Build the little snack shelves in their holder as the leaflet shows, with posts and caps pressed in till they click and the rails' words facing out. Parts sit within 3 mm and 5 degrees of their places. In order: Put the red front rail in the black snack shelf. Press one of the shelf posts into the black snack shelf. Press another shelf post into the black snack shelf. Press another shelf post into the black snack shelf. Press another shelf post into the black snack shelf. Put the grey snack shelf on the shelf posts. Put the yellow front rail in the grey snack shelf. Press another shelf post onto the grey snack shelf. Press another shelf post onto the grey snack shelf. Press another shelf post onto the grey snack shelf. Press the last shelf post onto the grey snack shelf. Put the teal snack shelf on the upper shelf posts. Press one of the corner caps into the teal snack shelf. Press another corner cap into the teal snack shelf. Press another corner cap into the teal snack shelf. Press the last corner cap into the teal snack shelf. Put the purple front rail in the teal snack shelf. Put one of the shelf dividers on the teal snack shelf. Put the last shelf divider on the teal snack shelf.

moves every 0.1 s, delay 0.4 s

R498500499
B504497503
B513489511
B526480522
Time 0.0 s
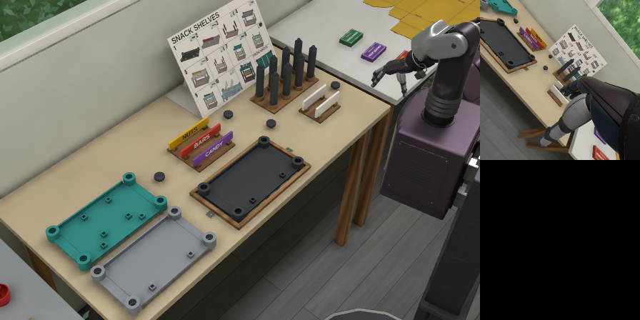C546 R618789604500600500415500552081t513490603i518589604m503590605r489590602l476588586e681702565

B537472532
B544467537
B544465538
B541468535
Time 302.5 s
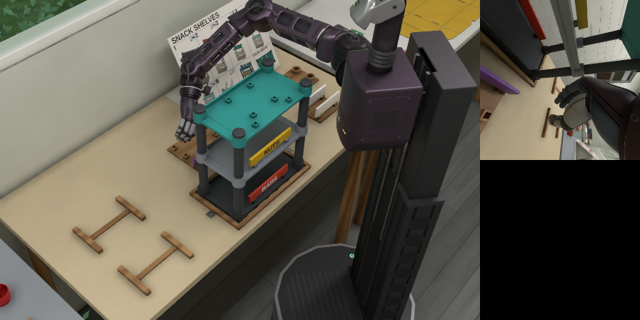C546 R469822585458585468555496417022t513522604i518557605m504557606r489557602l476558592e521746636

R510505508505494497500
R504502502
hold
hold
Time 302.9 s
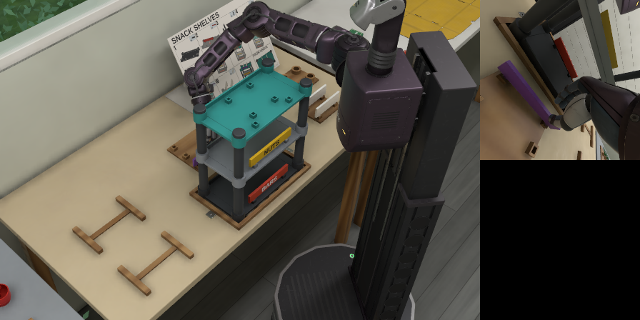C546 R483833595479594473578500437022t513522604i518557605m504557606r489557602l476558592e521750635

hold
R501503499
R501508499e501510500
R501515499e501517499
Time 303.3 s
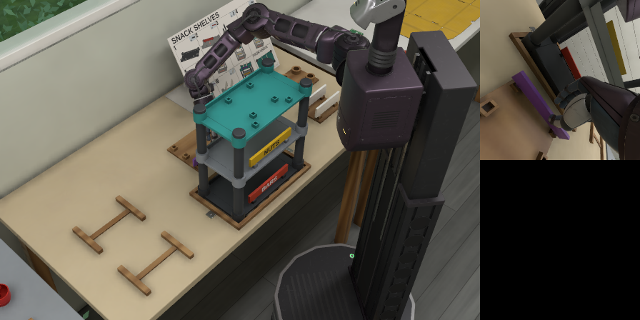C546 R485834597482595476580500440022t513522604i518557605m504557606r489557602l476558592e521750635

R501519500e501520498
R501518499e499518496
R500513499e500514497
R500507499
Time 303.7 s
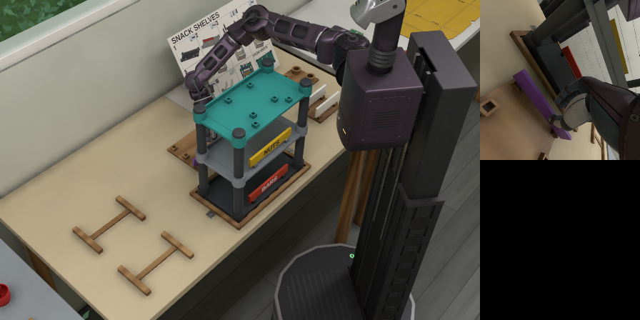C546 R485837597482595476580500440022t513522604i518557605m504557606r489557602l476558592e521753635

hold
hold
Rt500504500i500495500m500494499r500494500l500495500
hold
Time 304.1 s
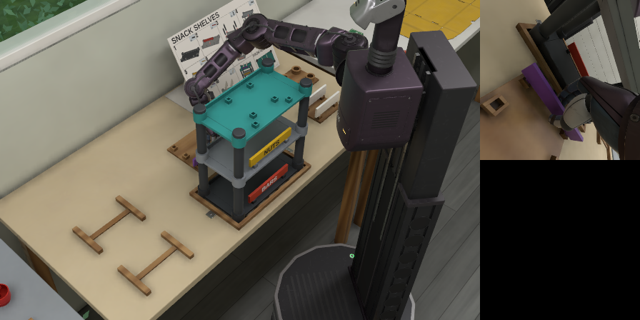C546 R485843597482595476580500440022t513522604i518557605m504557606r489557602l476558592e521758633

Rt500504501i500494500m500494500r500494500l501495500
Rt500504500i500494500m500495500r500494500l501495500
Rt500504500i500494500m500495500r500494500l500495500
Rt500505500i500494500m500495500r500494500l500495500
Rt499505500i500495500m500495500r500494500l500495500
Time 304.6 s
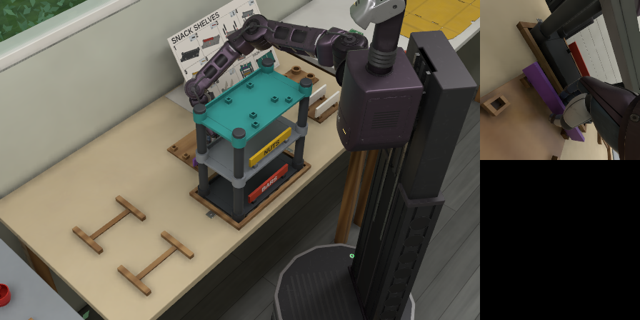C546 R485843597482595476580500440014t513525604i518552606m504552605r489552602l476554592e521758633

Rt500501500i500497499m500499500r500495500l500494500
Rt500506498i500495498m500499499r500495499l500494500
Rt501511496i499494497m500499498r500498499
R501499499t501515494i499493497m500498498r500498499
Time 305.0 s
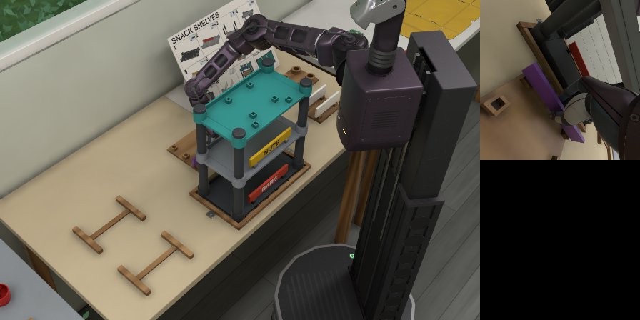C546 R485843597482595476580500440006t513529605i518547606m504546606r489545603l477548592e521758633

R501495499t501514495
R501490499r501498499
R501489499t501512496i500492497r501497499
R501491499
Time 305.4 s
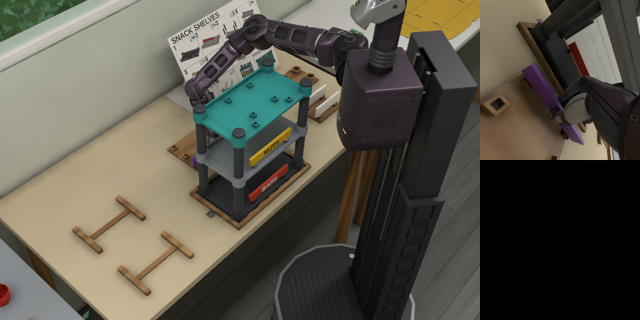C546 R485843597482595476580500440004t513529605i518546606m503545605r489543603l477542592e521758633

R501494500
R501496499
R501497499
hold
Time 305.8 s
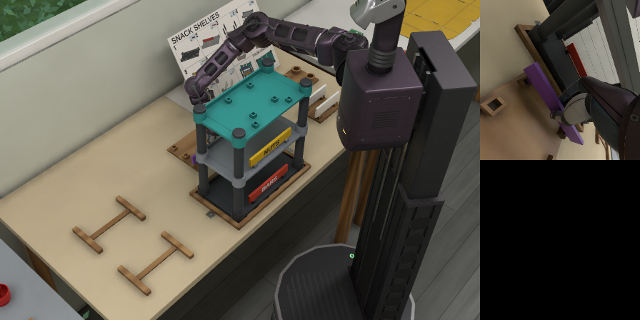C546 R485840597481595476580500440004t514530604i518546606m503545604r489543603l477542592e522756635

hold
hold
R501492499
R501483499
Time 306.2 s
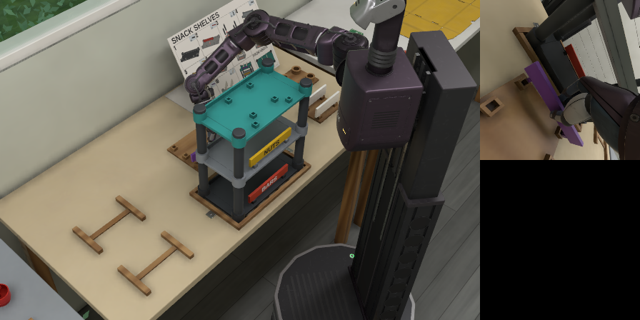C546 R485839597482595476580500439004t514530604i518546606m503545604r489542603l477542592e522755635

R500470499t499512496m500499500
R501460498
R500450497
R500444496
R500442494500499500500
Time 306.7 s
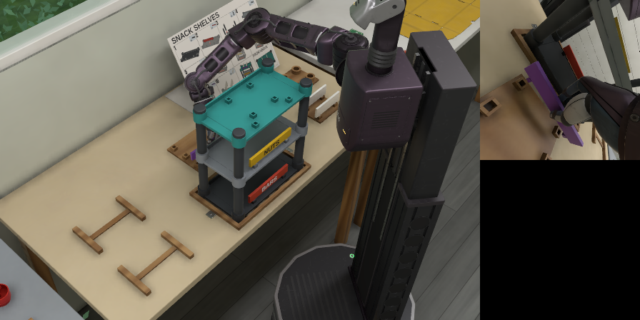C546 R485835597481595476580500439004t514530604i518546606m503545604r489542603l477542592e523752637

R501441491e508473506
R502441489e508472504
R503441488500500500500
R505443486
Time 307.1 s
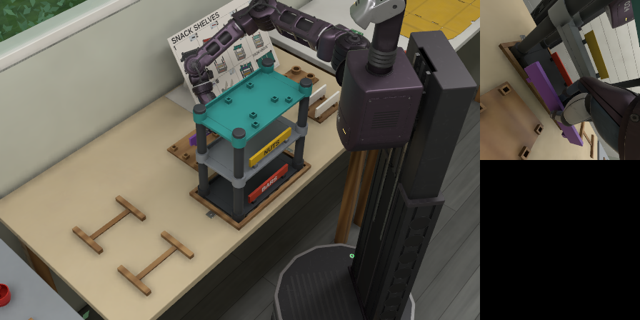C546 R485815596481595476580500439004t513530604i518546606m503545605r489542603l477542592e527742642

R507443484500499501500
R510445481
R514447478501499501500e506474497
R520450474r501496498
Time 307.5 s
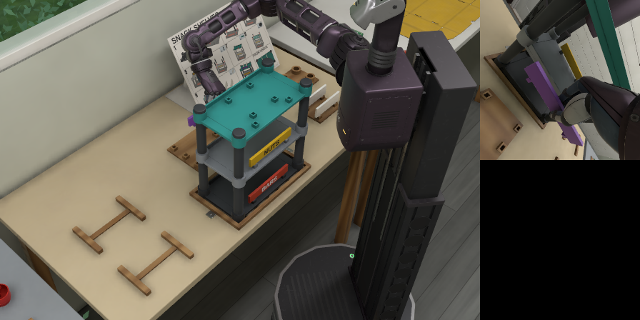C546 R485792592481595476580501440004t513530604i518546606m503545605r489542603l477542592e530731643

R525454471501498501500
R532461469
R538468468501498501500
R544477468
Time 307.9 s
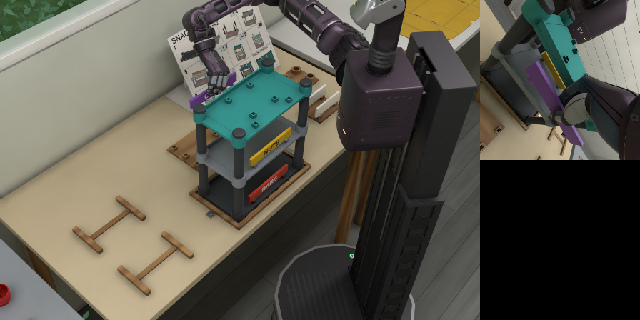C546 R489771585480595476581503441004t513530604i518546606m503545605r489542603l477542592e532722642

R547485468500499501500
R549495469500499501500
R549502471500498501500e506488498
R543509476
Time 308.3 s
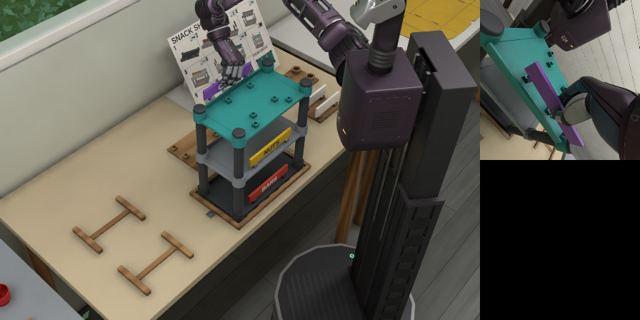C546 R502756573478595478582505443004t514530604i518546606m503545605r489542603l477542592e535715642

R533512482
R521512489
R511510494
R504507497
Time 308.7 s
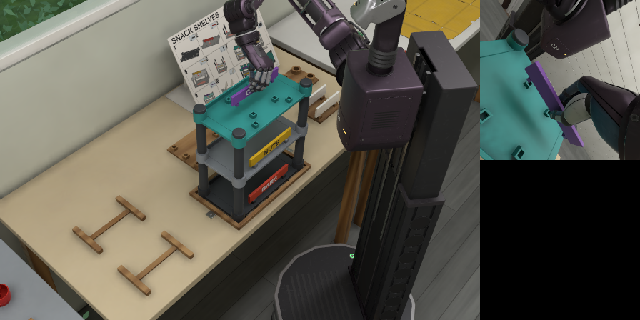C546 R521755562477595478583507444004t514530604i518546606m503545605r489542602l477542592e538710641

R501505499
hold
R501501499
hold
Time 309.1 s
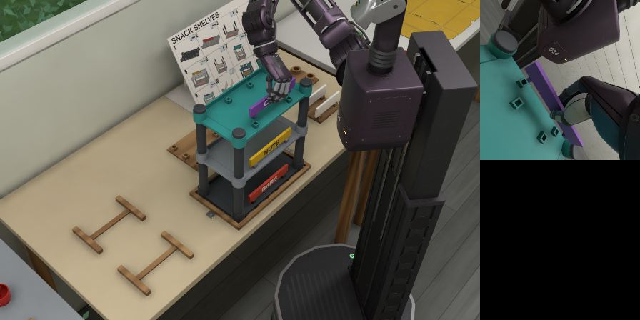C546 R528759558477595478583507444004t514530604i518546606m503545605r489542602l477542592e537710640

hold
hold
hold
R500500499
R500501499
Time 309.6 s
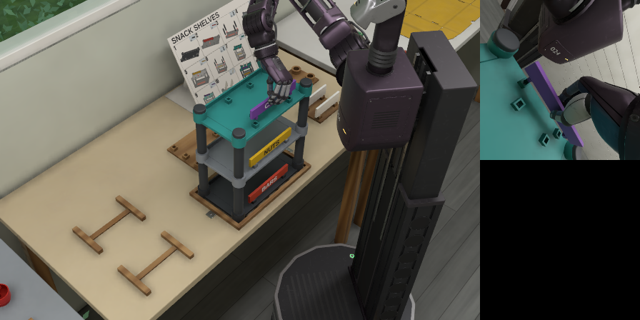C546 R528760558478595477583506444004t514530604i518546606m503545605r489542602l477542592e537711640

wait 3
R500501498501499500500
R500503498
R500504498
R500504498501500501500
R501504498
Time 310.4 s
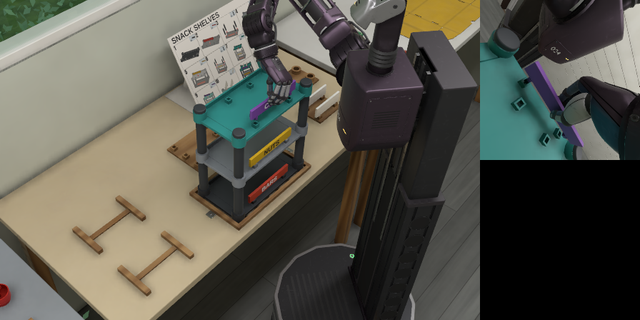C546 R528761558478595477583506445004t514530604i518546606m503545605r489542602l477542592e537711640

R501505499
R501506499
R500507499
R500508499
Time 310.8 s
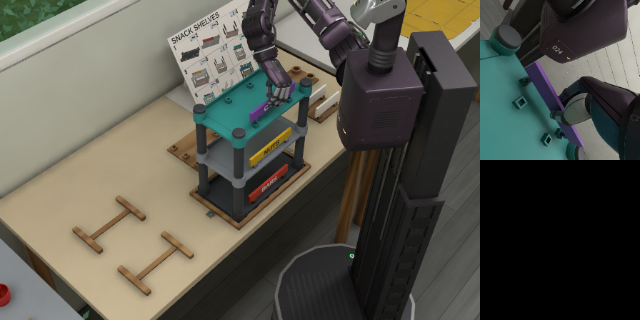C546 R528762557477595478583508445004t514530604i518546606m503545605r489542602l477542592e536710639

R501508499t498512496
R501505499
hold
hold
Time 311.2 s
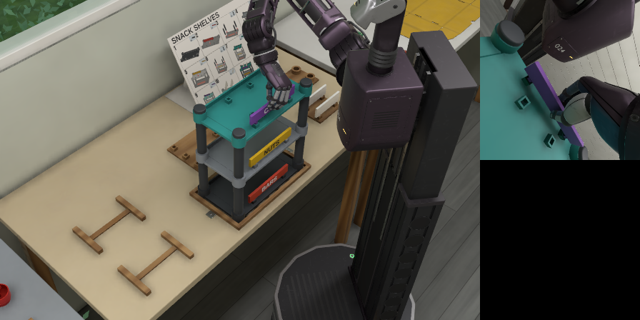C546 R528765558477595478583508445004t514530604i518546606m503545605r489542602l477542592e535711639

R500502499t499506498i499496499m500500501r500499499
Rt501500500i500500501m500500501r500499500
Rt500498500i500502500m500502500r500502500l500502500
Rt500496500i501505500m500504499r500504500l500504500
Rt500494500i500509499m500508500r500513500l499512501
Rt500496500i500507499m500507500r500511500l500512500
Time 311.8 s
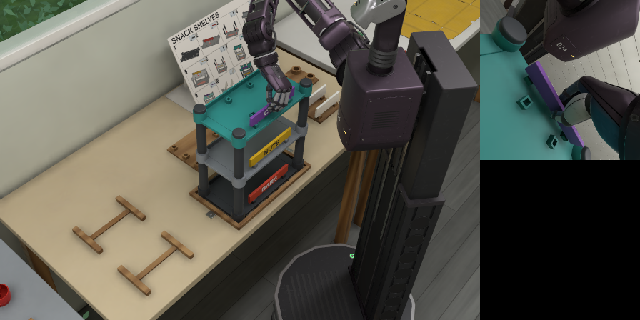C546 R528766558477595478583508445005t513529605i518547606m503546606r489542602l477542592e535712640

Rt500499500i499503499
Rl501505499
R501497498
R501492499t500501500l500501500
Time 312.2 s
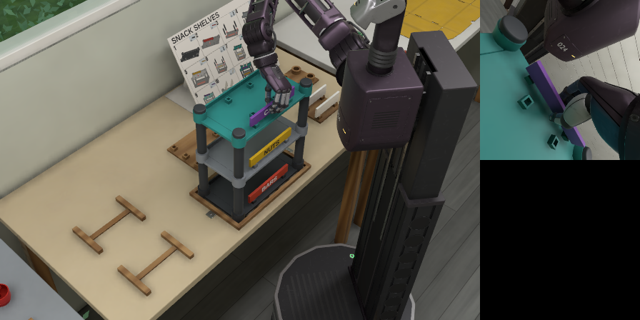C546 R528767558477595478583508445017t513523605i518554606m503552605r489552602l476552592e535712640

R500484499t500498500i500502500m500503500r500503500l500503500
R499475500500502500500
R497467503500506500500
R494462508500511500500e520490509
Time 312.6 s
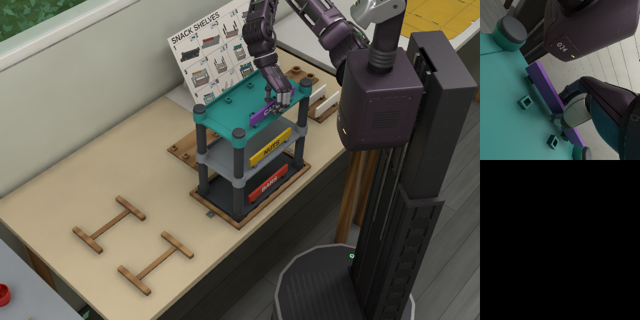C546 R528765557477595479583508445018t513524605i518554605m503554605r489554602l477556592e535712639

R492462511500513500500
R492466511500512500500
R492472509500509500500
R494480506500506499500
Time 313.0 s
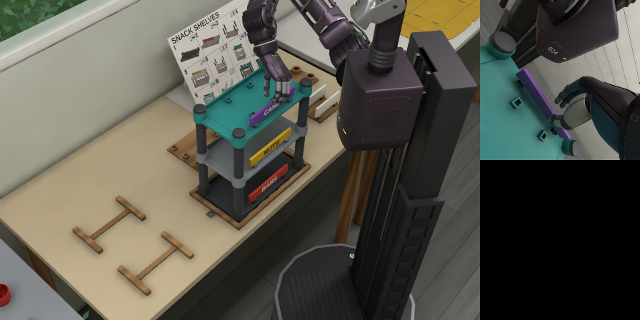C546 R527753559475595480579508439022t513522605i518556605m503557605r489557602l477559592e540709641

R496488503
hold
hold
hold
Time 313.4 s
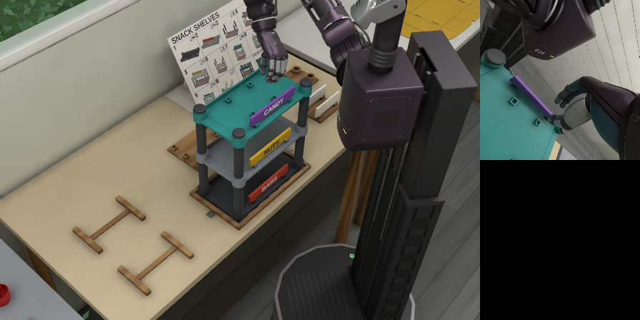C546 R523742564473595483570507429022t513522605i518556605m503557605r489557602l477559592e545707644

R501500499
B500502496
B499505488
B499509478
B499512470
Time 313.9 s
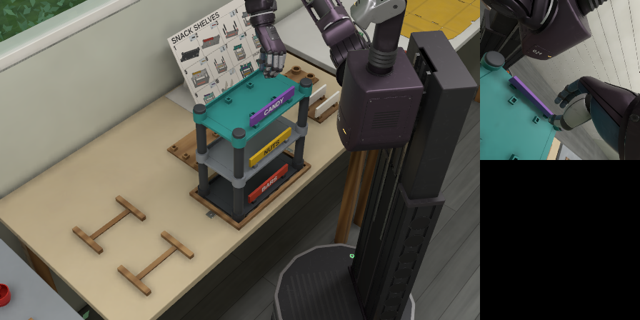C546 R523741564474595483570507429022t513522605i518556605m503557605r489557602l477559592e545707644

B498516461
B498520453
B498523445
B498526439
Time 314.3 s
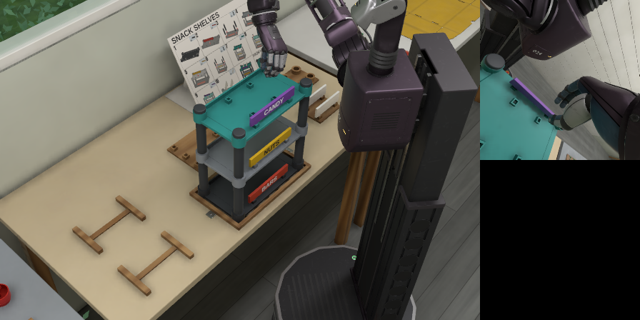C546 R525741565473595485566507425022t513522605i518556605m503557605r489557602l477559592e551706643

B498529432
B498531426
B498532422
B497534418
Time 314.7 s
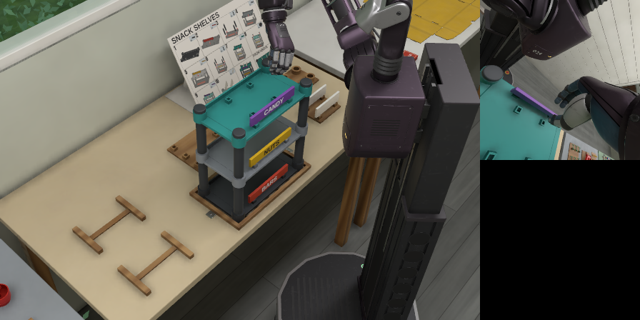C546 R530741568471595489554507416022t513522605i518556605m503557605r489557602l477559592e568706641

B498535417
B498536415
B498537413
B498536413
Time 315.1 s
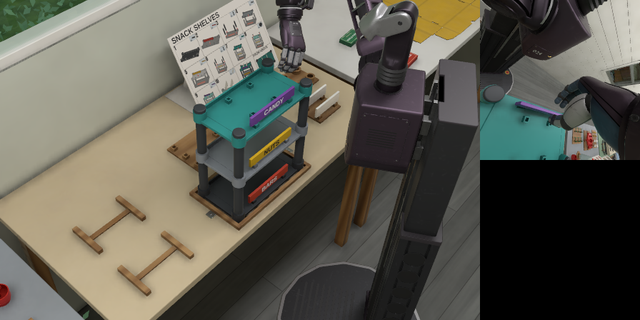C546 R538741570469595496534507406022t513522605i518556605m503557605r489557602l477559592e591707634

B498536413
B498535416
B497534420
B498531425
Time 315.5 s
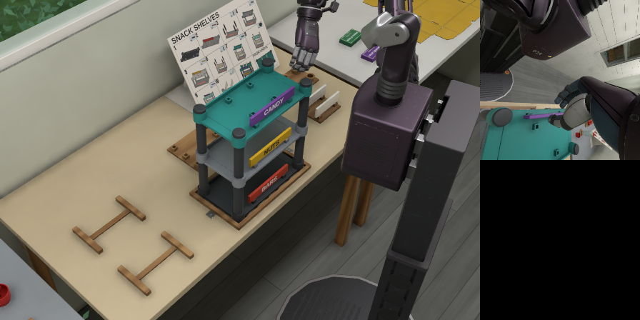C546 R548741571469595503510507401022t513522605i518556605m503557605r489557602l477559592e615707619

B498530428
B498527434
B498525440
B498521449
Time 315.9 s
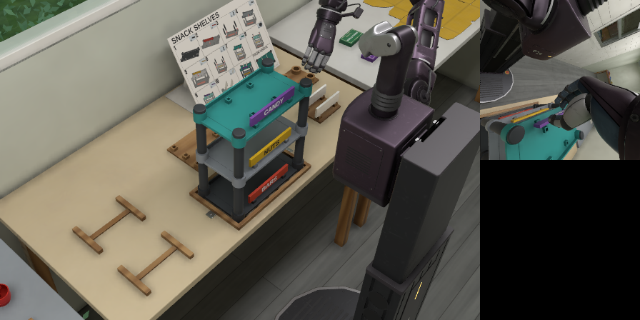C546 R557741569471595511487507401022t513522605i518556605m503557605r489557602l477559592e633707601

B498519456
B498515464
B499511472
B499507481
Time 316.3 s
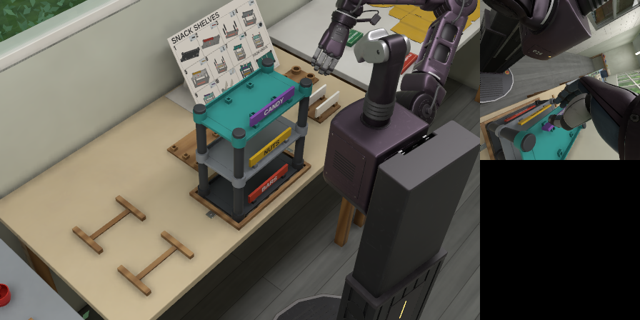C546 R563741567473595515470507405022t513522605i518556605m503557605r489557602l477559592e643707585

B500504491
hold
hold
hold
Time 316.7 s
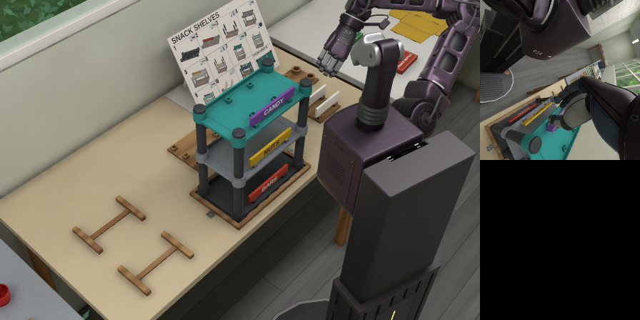C546 R566741565474595518462507408022t513522605i518556605m503557605r489557602l477559592e648707576

hold
hold
R497500501499501500500
R493502508497505501500
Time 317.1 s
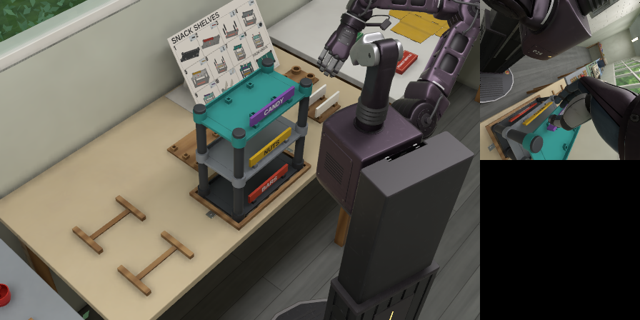C546 R566741565474595518461507408022t513522605i518556605m503557605r489557602l477559592e648707576

R485506520494512502500
R478512535490521502500e493512512
R472520551487529502500e489518517
R470531566484536502500e487524521
R472546579482542501500e486528522
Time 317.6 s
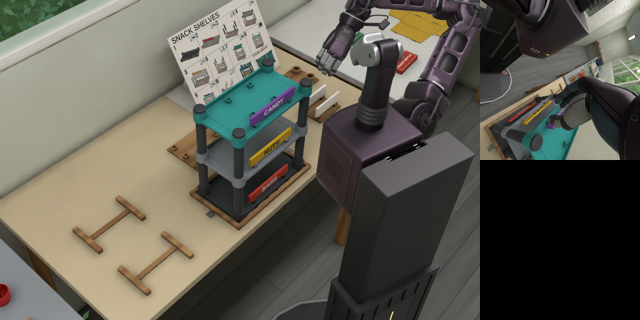C546 R563742569474595516455503411022t513522605i518556605m503557605r489557602l477559592e647707577

R480562588482547499500e486534522
R493579593484550497500e487539520
R508591591486550495500e489542517
R524600583489549494500e492543513
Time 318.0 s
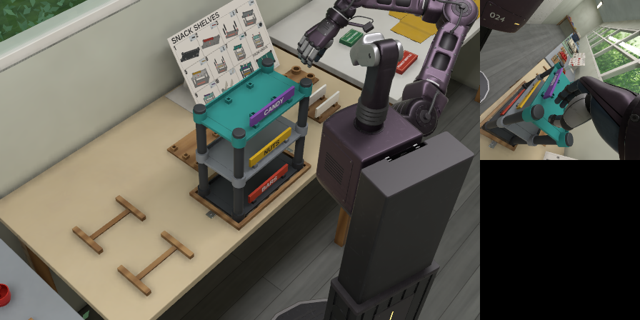C546 R552753592478597506421486441022t513522605i518556605m503557605r489557602l477559592e641715585

R538604573493546492500e493543510
R548599559497541491500e495542507
R552588545499534491500e497537504
R549572531501527492500e498531501
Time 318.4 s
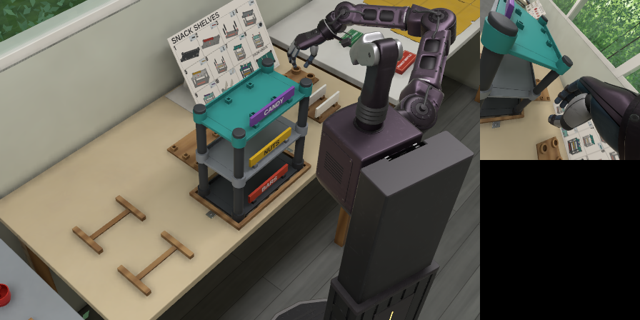C546 R554787627485599497401485505022t513522605i518556605m503557605r489557602l477559592e636731592

R542555521502520493500e499525500
R529536512503513495500
R516518505502507497500
R506506501
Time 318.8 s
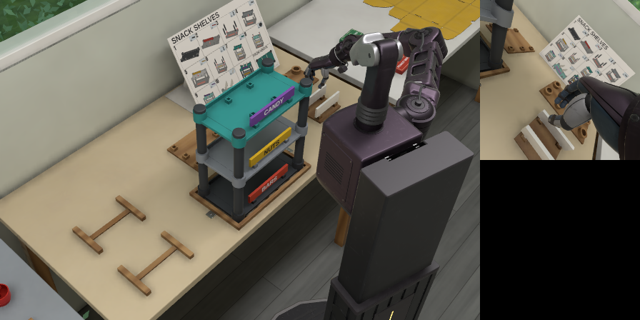C546 R573822647495600497414497550022t513522605i518556605m503557605r489557602l477559592e634746594

hold
hold
hold
hold
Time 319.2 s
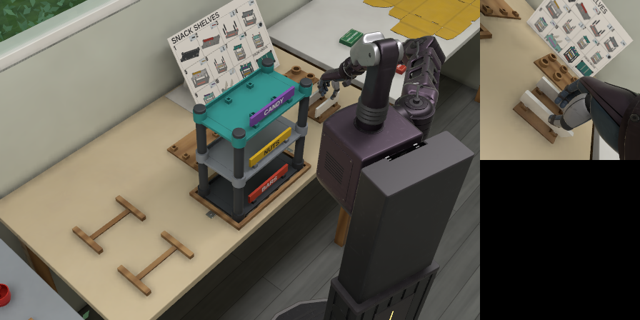C546 R582832650500600499420500560022t513522605i518556605m503557605r489557602l477559592e634750594

hold
R500499498
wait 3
R500503498
R500508498
R500515498
R500518499
R500518499
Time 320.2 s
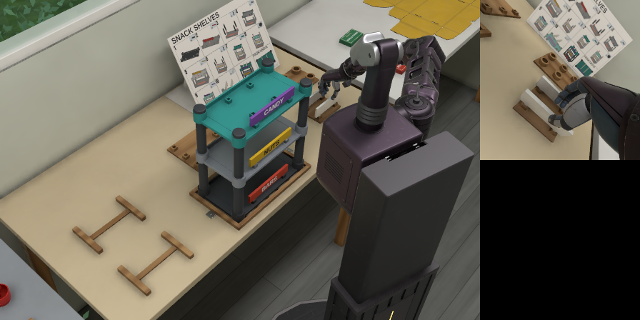C546 R582832650500600499420500560022t513522605i518556605m503557605r489557602l477559592e634750594

R499513499
R499506498
hold
hold
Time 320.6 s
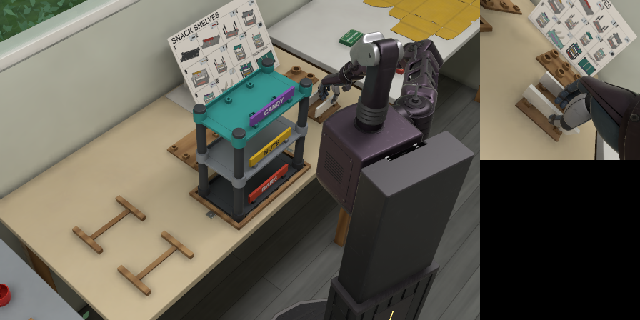C546 R582838650500600499420500560022t513522605i518556605m503557605r489557602l477559592e632756594

Rt500506500i500496500m500495500r500494500l500495500
hold
Rt500506500i500496500m500495500r500494500l500495500
Rt500505500i500496500m500495500r500494500l500495500
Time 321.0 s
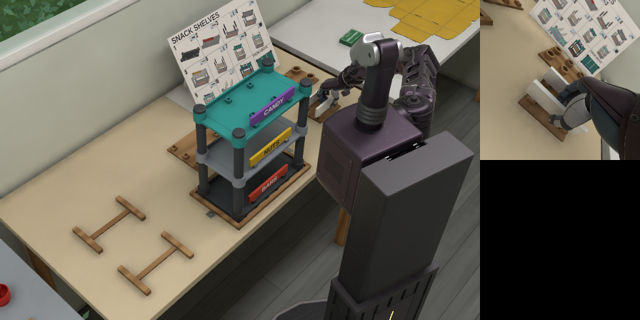C546 R582841650500600499420500560022t513522605i518556605m503557605r489557602l477559592e632757594

Rt500505500i500496500m500495500r500494500l500495500
Rt500505500i500496500m500495500r500494500l500495500
Rt500505500i500495500m500495500r500494500l500495500
Rt500502499i500499500m500499500r500497499l500495500
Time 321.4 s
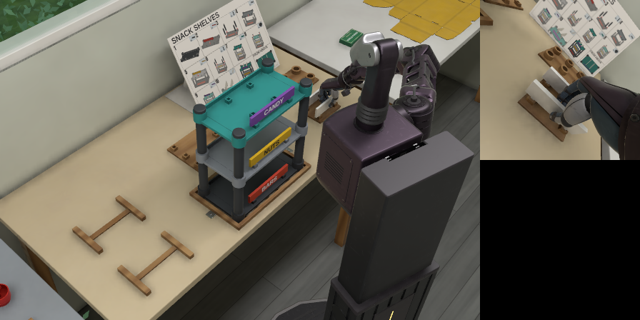C546 R582841650500600499420500560010t513529605i518552605m503551605r489550603l477553592e632757594

Rt500507497i500498499m500499499
Rt501513495i500496498m500499498
Rt501515495i500495498m500498499r501498499
R499495499m500497499
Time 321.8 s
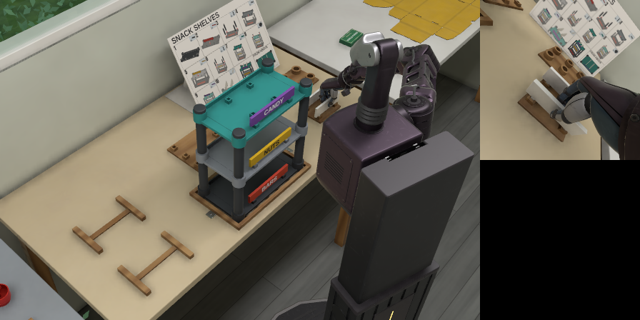C546 R582840650500600499420500560005t513530606i518548606m503547606r489545603l476546592e632757594

R499490499t501513496i499494498
R499488499
R500490499
R499493499m501497498
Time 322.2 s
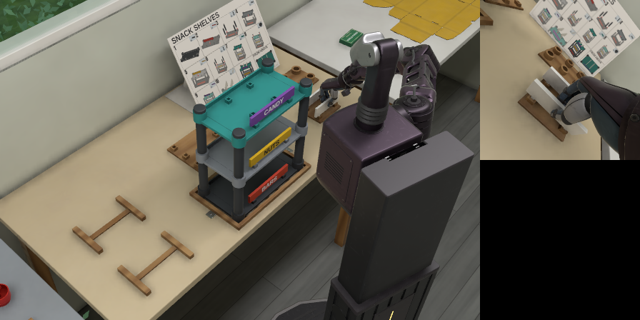C546 R582840650500600499420500560004t513532605i518549605m503548605r489546603l477545592e632757594

R500496499
R500497498
hold
hold
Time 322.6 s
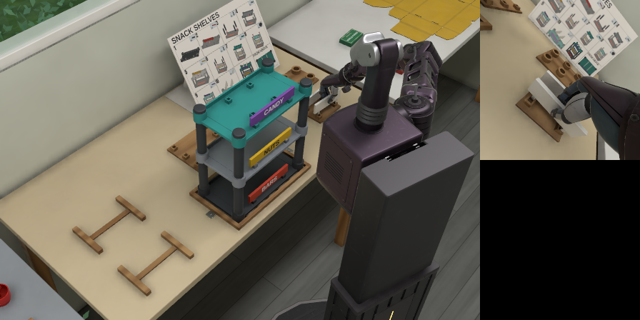C546 R582837650500600499420500560003t514532605i517549605m503547605r490545602l477545592e633754594

R499499499
Rt499512495
hold
hold
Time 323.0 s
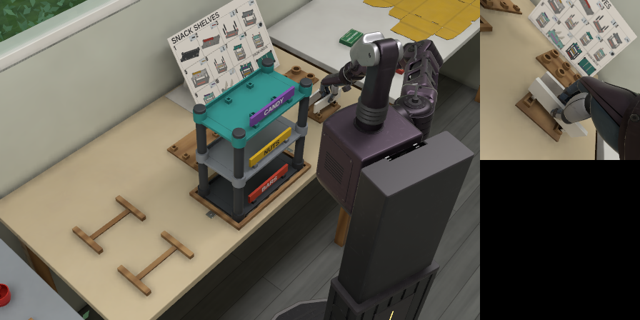C546 R582836650500600499420500560003t514532605i517549605m504547605r490545602l477545592e633753594

R500492498
R499483498500499500500
R498469497500497500500
R497459495500495500500
R494450493500494500500
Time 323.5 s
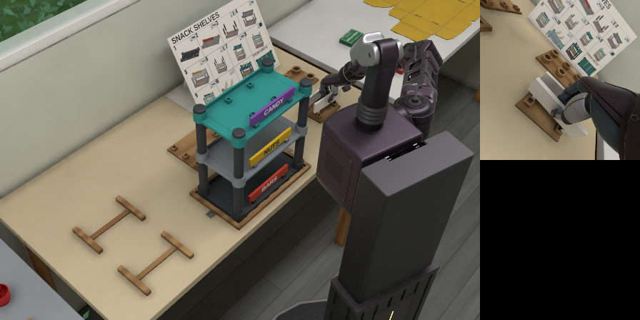C546 R582836650500600499420500560003t514532604i517549605m504547605r490545602l477545592e633753594

R492445490500493500500
R488443486500492500500
R486443483500491500500
R482445480499490500500
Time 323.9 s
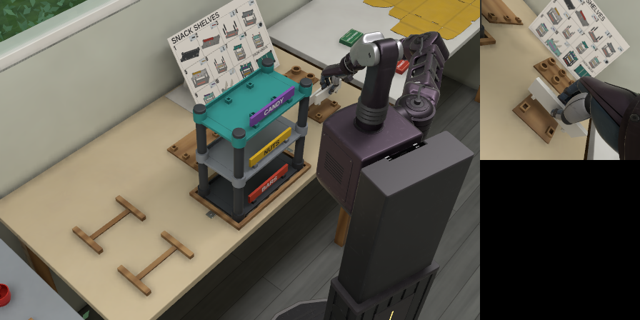C546 R581821649500600500417500556003t514532604i517549605m504547605r490545602l477545592e637744593

R480448478499488500500
R477450475499487500500
R475453472499486500500
R472455469499484500500
